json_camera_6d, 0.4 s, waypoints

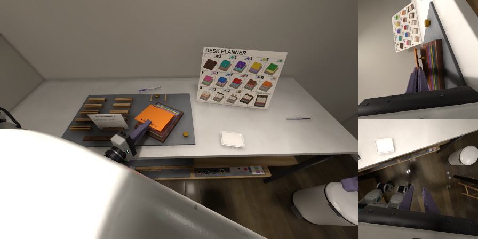R 406 155 275, 0 62 78, 91 32 -25, 30. L -142 18 566, 48 -61 62, -5 69 72, 2. Base. Head 24 52. Camera 1343, 0 -62 -78
{"right": {"position": [0.406, 0.155, 0.275], "rotation": [0.407, -0.717, 0.566, 0.913, 0.319, -0.254], "gripper": 0.030}, "left": {"position": [-0.142, 0.018, 0.566], "rotation": [0.874, 0.379, -0.304, -0.050, 0.693, 0.719], "gripper": 0.002}, "base": [0.000, 0.000, 0.000], "head": [0.420, 0.900]}

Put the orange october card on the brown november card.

{"right": {"position": [0.406, 0.155, 0.275], "rotation": [0.407, -0.717, 0.566, 0.913, 0.319, -0.254], "gripper": 0.030}, "left": {"position": [-0.140, 0.020, 0.570], "rotation": [0.874, 0.378, -0.305, -0.049, 0.693, 0.719], "gripper": 0.000}, "base": [0.000, 0.000, 0.000], "head": [0.420, 0.899]}
